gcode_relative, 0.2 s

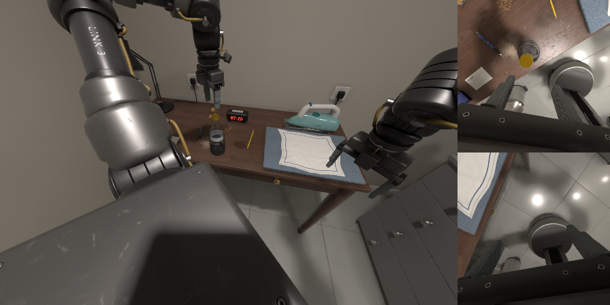R 512 89 993, 0 0 -100, 0 -100 0, 110. L 335 562 1059, 0 0 -100, 0 -100 0, 64. Camera 93 68 1349, 37 58 -72, 84 -54 0

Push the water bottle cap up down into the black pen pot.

M2
